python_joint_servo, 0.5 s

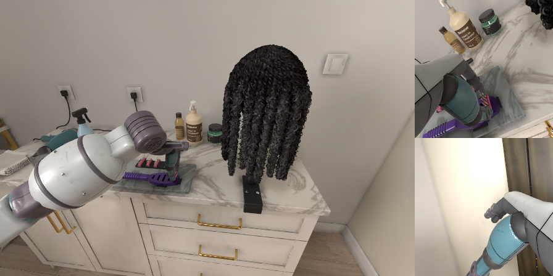R joints 11 82 90 137 54 -109 91, 437 -559 554, 80 -12 -58, 17 -89 42, 119, tips 21 -14 152, 30 130 154, 6 130 155. L joints 88 45 -47 116 41 -92 52, 759 182 64, 1 0 -100, -100 -1 -1, 13, tips 21 -36 153, 23 -83 154, 9 -56 79. Torso joints 307. Base. Head 6 29. Camera 261 9 484, 87 9 -48, 10 -100 0
right.servo_j([0.192, 1.435, 1.579, 2.394, 0.946, -1.898, 1.592])
right.gripper.move(0.119)
right.move_thumb(0.021, -0.014, 0.152)
right.move_index(0.030, 0.130, 0.154)
right.move_middle(0.006, 0.130, 0.155)
left.servo_j([1.537, 0.782, -0.818, 2.028, 0.720, -1.601, 0.900])
left.gripper.move(0.013)
left.move_thumb(0.021, -0.036, 0.153)
left.move_index(0.023, -0.083, 0.154)
left.move_middle(0.009, -0.056, 0.079)
torso.move(0.307)
base.move(0.000, 0.000, 0.000)
head.move(0.098, 0.498)

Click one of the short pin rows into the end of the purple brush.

right.servo_j([0.193, 1.437, 1.580, 2.392, 0.947, -1.899, 1.591])
left.servo_j([1.542, 0.785, -0.835, 2.024, 0.712, -1.594, 0.918])
left.gripper.move(0.000)
left.move_thumb(0.022, -0.048, 0.150)
left.move_index(0.024, -0.071, 0.152)
torso.move(0.306)
